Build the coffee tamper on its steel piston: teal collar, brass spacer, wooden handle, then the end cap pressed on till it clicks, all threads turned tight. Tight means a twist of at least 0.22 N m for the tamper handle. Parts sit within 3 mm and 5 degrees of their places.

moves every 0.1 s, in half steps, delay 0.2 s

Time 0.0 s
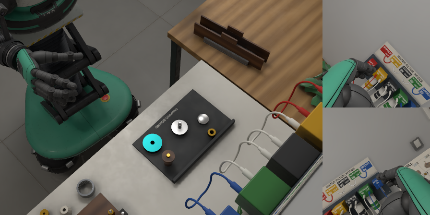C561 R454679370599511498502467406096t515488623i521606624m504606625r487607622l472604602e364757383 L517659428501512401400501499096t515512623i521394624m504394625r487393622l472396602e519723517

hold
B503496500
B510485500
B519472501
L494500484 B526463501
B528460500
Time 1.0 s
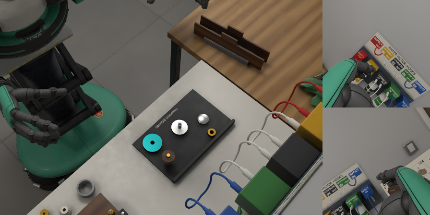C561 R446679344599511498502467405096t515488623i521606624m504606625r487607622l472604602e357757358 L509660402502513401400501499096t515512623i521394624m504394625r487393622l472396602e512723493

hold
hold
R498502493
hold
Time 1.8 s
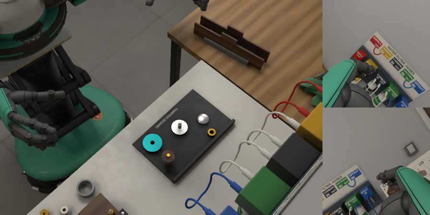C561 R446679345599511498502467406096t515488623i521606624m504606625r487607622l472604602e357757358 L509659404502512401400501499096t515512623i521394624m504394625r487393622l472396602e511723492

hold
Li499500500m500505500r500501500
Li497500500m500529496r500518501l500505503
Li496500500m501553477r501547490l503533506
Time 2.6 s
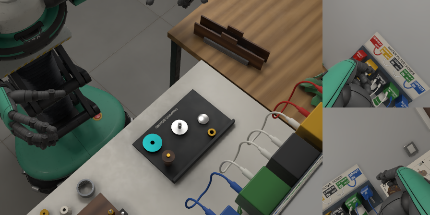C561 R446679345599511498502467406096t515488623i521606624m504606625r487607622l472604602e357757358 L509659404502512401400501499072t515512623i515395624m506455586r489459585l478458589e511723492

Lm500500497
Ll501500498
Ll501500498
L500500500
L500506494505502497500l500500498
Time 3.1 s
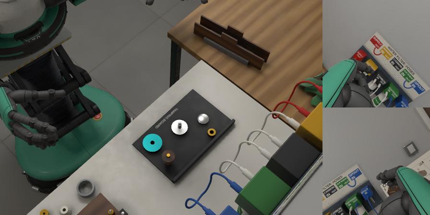C561 R446679345599511498502467406096t515488623i521606624m504606625r487607622l472604602e357757358 L509659404502512401400501499072t515512623i515395624m506456575r490459567l479462562e511723492

L499516487513504491500e499504496
L499524481518506486500e500508494
L499534473523508483500l500499499e500510494
L498546467530512479500e500512492
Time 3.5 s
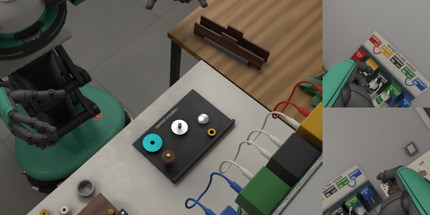C561 R446679345599511498502467406096t515488623i521606624m504606625r487607622l472604602e357756358 L509663401500520402400507502072t515512623i515395624m506456575r490460567l479462560e511723492

L497556462536516472500e498514491
L496564460539520469500e497518489
L494570459542522465500e497518489
L492582457545526460500e495520486
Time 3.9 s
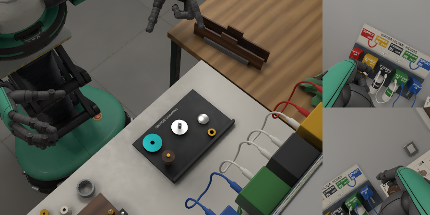C561 R446679345599511498502467406096t515488623i521606624m504606625r487607622l472604602e357757358 L508675393496544410405525517072t515512623i515395624m506456575r490460567l478461560e511726490

L491588456546530456500e495522486
L488594460549534455500e495522486
L487596462547538454500e493524486
L484598465545540452500e491526485
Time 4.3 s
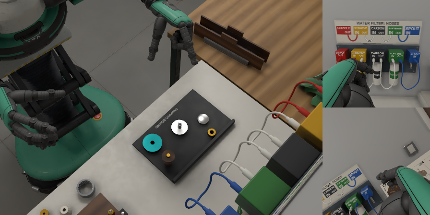C561 R446679345599511498502467406096t515488623i521606624m504606625r487607622l472604602e357757358 L506695385498573432423542548072t515512623i515395624m506456575r490460567l478461560e510731487

L483600469545544452500e491526487
L480600472543546451500e491526487
L479598476539548452500e490526489
L479596478535550453500e490526491
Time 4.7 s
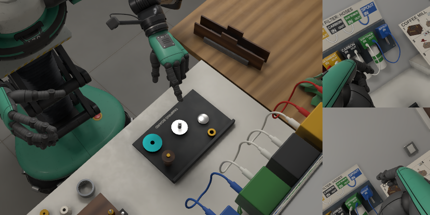C561 R446679345599511498502467406096t515488623i521606624m504606625r487607622l472604602e357757358 L503718379511590458460542581072t515512623i515395624m506456575r490460567l478461560e508736484

L478590480532550456500e488524491
L477584484529548460500e488524491
L476576488524546461500e489522493
L478570488521544466500e489520495
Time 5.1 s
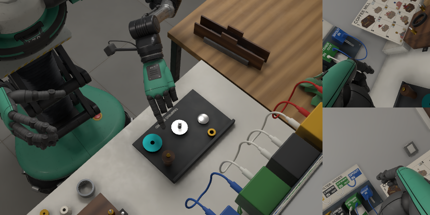C561 R446679345599511498502467406096t515488623i521606624m504606625r487607622l472604602e357756358 L499737375529592473505527596072t515512623i515395624m506456575r490460567l478461560e505742482

L480560489518540470500e489518495
L481550493513536474500e490516498
L481544495510532478500e494514499
L485534494508524484500e495510497
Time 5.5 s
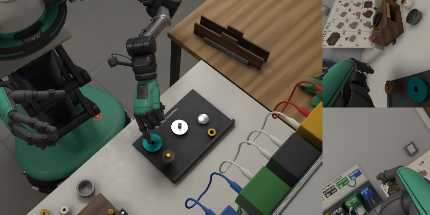C561 R446679345599511498502467406096t515488623i521606624m504606625r487607622l472604602e357757358 L495751373543586474538509592072t515512623i515395624m506456575r490460567l478461560e503746480

L491524496507518489500e495508497
L494514499504512493500
L496508501
hold
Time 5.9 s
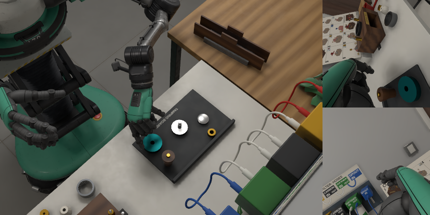C561 R446679345599511498502467406096t515488623i521606624m504606625r487607622l472604602e357757358 L493756372547583471551500586072t515512623i515395624m506456575r490460567l478461560e502748480

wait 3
L500498500
L500500500t500498501i500506502
L501514496t500493502i500510502
L501534494t500488501
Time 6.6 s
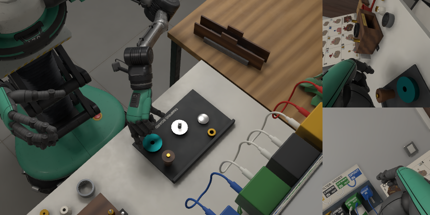C561 R446679345599511498502467406096t515488623i521606624m504606625r487607622l472604602e357757358 L493757372548583471552500586071t515512623i515396624m506456575r490460567l478461560e502748480

L501550494t500494501i500505500
L501558496t500498500i500503500
L500558500
L500554502
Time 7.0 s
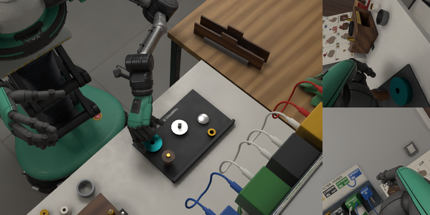C561 R446679345599511498502467406096t515488623i521606624m504606625r487607622l472604602e357757358 L493766370548583472551500586057t515503625i515406626m506456575r490460567l478461560e500751482

L500544500t500499499
L500530500t500497500
L500514500t500499500
Lt500492501i500509500m500501498r501500498l501500499
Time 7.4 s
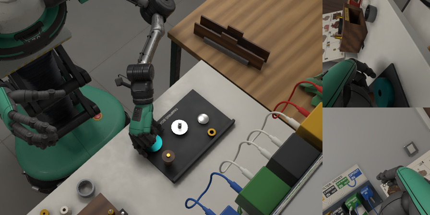C561 R446679345599511498502467406096t515488623i521606624m504606625r487607622l472604602e357757358 L493776370548583471551500586055t515502625i515407626m506456575r490460567l478461560e498753484

Lt500500499i500499500m500501500r501500499l501500500
L500500502t500493500i500505500m500500499r500500499l500500499
Lt500494500i500506500m500500497r500500497l500500498
Lt501492501i501508500
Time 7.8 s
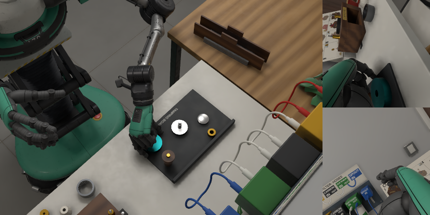C561 R446679345599511498502467406096t515488623i521606624m504606625r487607622l472604602e357757358 L493777371548583471551500586050t515498624i515410626m506457574r490460565l479461559e498753485

L500498500t501496500i501505500m500500497r500500497l501500497
L500484500
L502464500
L509444504t500494500i500508500r500499500
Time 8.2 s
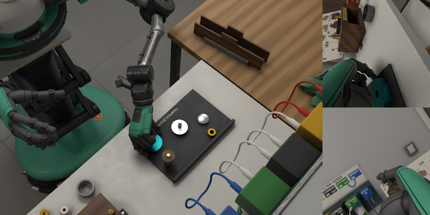C561 R446679345599511498502467406096t515488623i521606624m504606625r487607622l472604602e357757358 L493775370548583472551500586041t515492625i516414626m506456570r490460562l479461556e498753484

L519436513t500492500i500509500m500500499r500499499l500499500
L539450524500498500500t500499500i499501500m500500505r500500504l500500504
L557474535500496500500t500498500i499500500m500500505
L561492536500496500500t500495499i500507499m500500503l500501502
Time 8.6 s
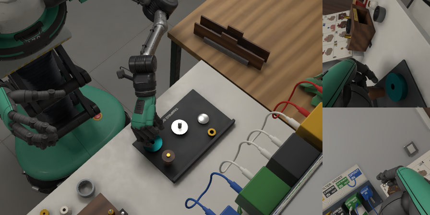C561 R446679345599511498502467406096t515488623i521606624m504606625r487607622l472604602e357757358 L498764373548583471551500586032t515486625i515422626m506457571r490459562l479460557e502748485

L536498522t500500499i500501500m500500501l500500501
L511498507t500500499i500499500r500500501
Lt500501500
hold
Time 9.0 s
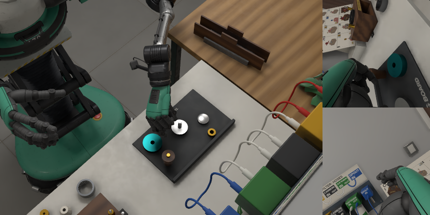C561 R446679345599511498502467406096t515488623i521606624m504606625r487607622l472604602e357757358 L506763378548583472550500587030t515485624i515423626m506457574r490459566l479461559e503745491

hold
L487496493500502500500t500502501i500498500
L471492484500506500500t500507501i500492500
L455494476500510500500t500512500i500487500
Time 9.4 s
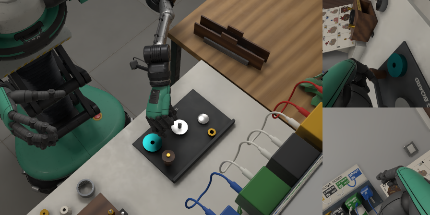C561 R446679345599511498502467406096t515488623i521606624m504606625r487607622l472604602e357757358 L505763378548583472550500587031t515485624i515422626m506457574r490459566l479461560e503745490

L445502472500510500500t500512500i500488500
L455510474500508500500
L469514484
L485510492
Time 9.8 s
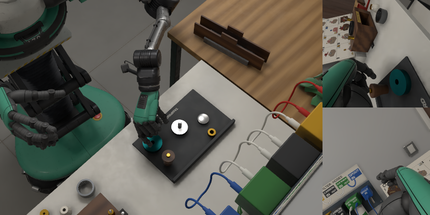C561 R446679345599511498502467406096t515488623i521606624m504606625r487607622l472604602e357757358 L495763372546583469556500583052t515499625i515408626m506457574r490459566l479461560e502748484

hold
hold
hold
L500518502
L500538502
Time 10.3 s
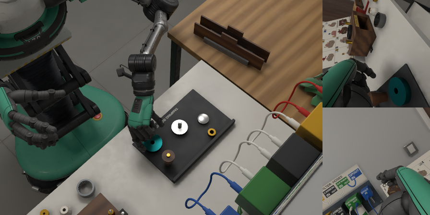C561 R446679345599511498502467406096t515488623i521606624m504606625r487607622l472604602e357757358 L493764371546583469556500583053t515500625i515407626m506457574r490459566l479461560e501749483

L500548500
L500546500
L500536500
L500524502
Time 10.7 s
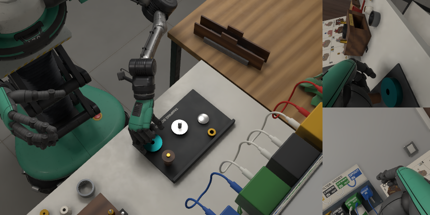C561 R446679345599511498502467406096t515488623i521606624m504606625r487607622l472604602e357757358 L493772371546583469556500583053t515500625i515407626m506457574r490459566l479461560e499752485

L500512500
L500504500
hold
Lt500494501i500506501m500500499r500500499l500500499
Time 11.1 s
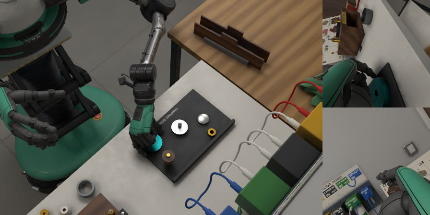C561 R446679345599511498502467406096t515488623i521606624m504606625r487607622l472604602e357757358 L493777371546583469556500583053t515500625i515407626m506457574r490459566l479461560e499753486

Lt501487501i501513501m500500497r500500497l500500497
Lt501479500i501520500l501500497
Lt501481499i501519499m500500497r500500497
Lt502487499m500500497r500500497l501499498
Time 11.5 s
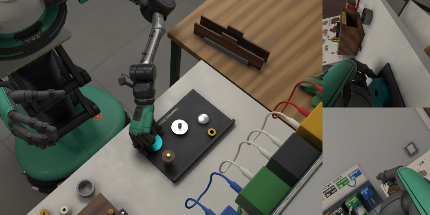C561 R446679345599511498502467406096t515488623i521606624m504606625r487607622l472604602e357757358 L493776371546583469556500583040t514490626i515413626m506457572r490460564l479461557e499753486

Lt502489499i501519498m500500497l500500498
Lt502484497i502522497m500500497r500500497l500500498
Li502523496m500500497l500500498
Lt502484497m500500497r500500497l500499498
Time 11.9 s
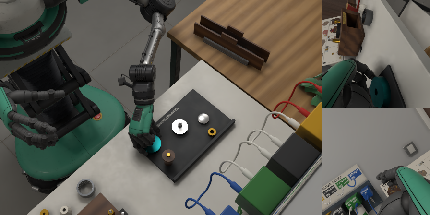C561 R446679345599511498502467406096t515488623i521606624m504606625r487607622l472604602e357757358 L493776371546583468556500583033t514484625i515416626m506457568r491460561l479460555e499753486

L501498502m500500497l500499498
L501496502m500500497r499499498l500499498
hold
Li502519498m500499499l500499499
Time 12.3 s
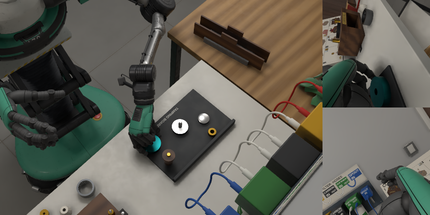C561 R446679345599511498502467406096t515488623i521606624m504606625r487607622l472604602e357757358 L493776371546583469556500583034t514486625i515418625m506456564r490459558l479459552e499753486

Lm500498499r500499499
hold
hold
Lt501482497r500499499
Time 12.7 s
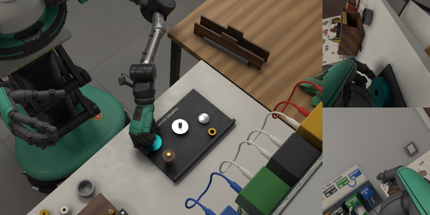C561 R446679345599511498502467406096t515488623i521606624m504606625r487607622l472604602e357757358 L493776371546583469556500583035t514486625i515418625m506455563r490458556l478458551e499752486

hold
hold
L498476500
L500450500
L507430504
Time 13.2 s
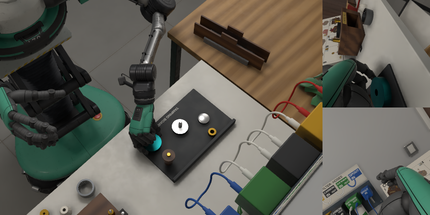C561 R446679345599511498502467406096t515488623i521606624m504606625r487607622l472604602e357757358 L493774371546583469556500583035t514486624i515418625m506455563r490457556l478458551e499752485

L520428511
L541446525500498500500
L562474539500494500500
L573494545500494500500
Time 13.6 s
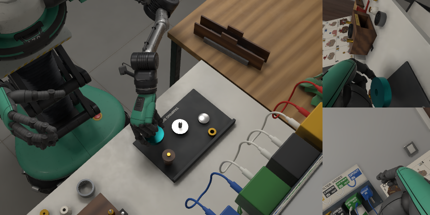C561 R446679345599511498502467406096t515488623i521606624m504606625r487607622l472604602e357757358 L497761373546583469556500583035t514486624i515418625m506455562r490457556l478458551e503747486

L571502545500496500500
L557510535
L541516525500498500500
L521512514
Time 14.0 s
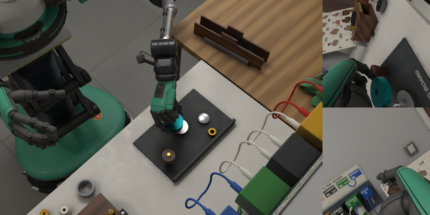C561 R446679345599511498502467406096t515488623i521606624m504606625r487607622l472604602e357757358 L512761382547583470553500585035t514486624i516418625m506455563r490457556l478458551e504741496

hold
hold
hold
L500510502504500501500
L501522504506500501500
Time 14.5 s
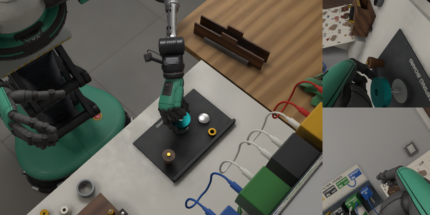C561 R446679345599511498502467406096t515488623i521606624m504606625r487607622l472604602e357757358 L515763384547583470553500585035t514486624i516418625m506455562r490457556l478458551e504741499

L501528504
L500528502
L500518500
L500508500
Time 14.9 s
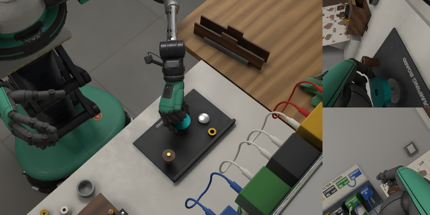C561 R446679345599511498502467406096t515488623i521606624m504606625r487607622l472604602e357757358 L515768385547584473553498585035t514486624i516418625m506455562r490457556l478458551e503742499

L500502502
hold
L498500501
L498502501
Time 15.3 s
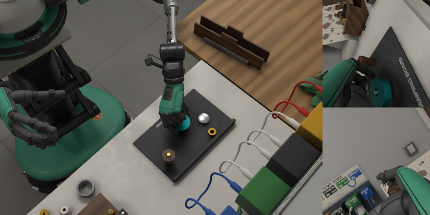C561 R446679345599511498502467406096t515488623i521606624m504606625r487607622l472604602e357757358 L515770385547584473553499585035t514486624i516418625m506455562r490457556l478458551e503742499

L498502500
L499500498
L500500498
L502502499
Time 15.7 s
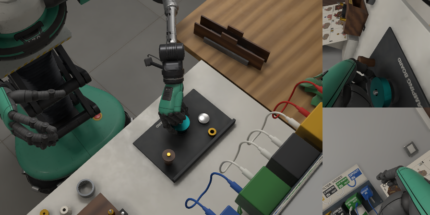C561 R446679345599511498502467406096t515488623i521606624m504606625r487607622l472604602e357757358 L515770385547584473553499585035t514486624i515418625m506455563r490457556l478458551e503742499

L500504500
L500504502
L500502502
hold
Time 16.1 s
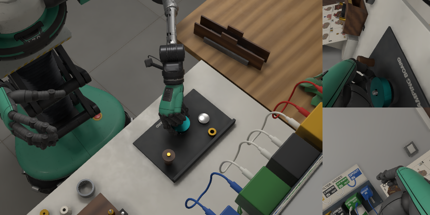C561 R446679345599511498502467406096t515488623i521606624m504606625r487607622l472604602e357757358 L515771384547584473553499585035t514486624i515418625m506455563r490457556l478458551e503743499

hold
L500508502
L500514502
L500516502
L498514501
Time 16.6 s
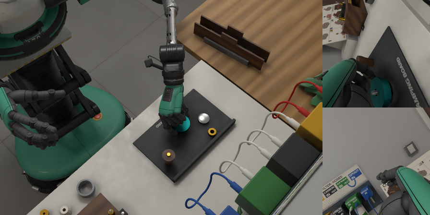C561 R446679345599511498502467406096t515488623i521606624m504606625r487607622l472604602e357757358 L515772385547584472553499585035t514486624i515418625m506455562r490457556l478458551e503743500

L498510501t503482498
hold
hold
hold
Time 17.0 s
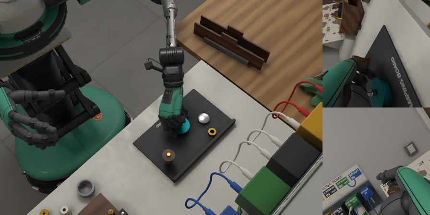C561 R446679345599511498502467406096t515488623i521606624m504606625r487607622l472604602e357757358 L515775385547584473553499585035t514486624i515418625m506455562r490457556l478458551e502743500

Lt501491499i500510499
Lt499500500i501500500
L500498500t500501500i500499500
Lt500501500i500499500
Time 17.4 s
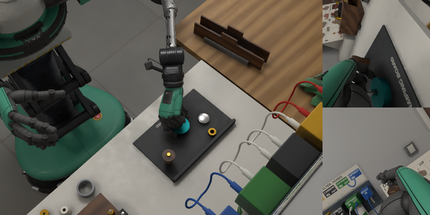C561 R446679345599511498502467406096t515488623i521606624m504606625r487607622l472604602e357757358 L515775385547584473553499585036t514487625i515417625m506455562r490457556l478458551e502743500

Lt501502500i500499500
Lt500503500i500498500
Lt501508500i500494500m500501504r500500503l501502502
Lt501506500i500495500m500502507r500501504l501503503
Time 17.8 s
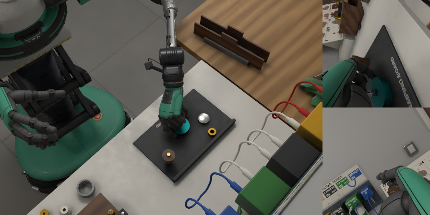C561 R446679345599511498502467406096t515488623i521606624m504606625r487607622l472604602e357757358 L515775385547584473553499585039t514489625i515415625m506455563r490457556l478458551e502743500

Li500499500m500502507r500502507l500501504
Li500501500m500500506l500501504
Lm500500505r500500503
Lr500500502
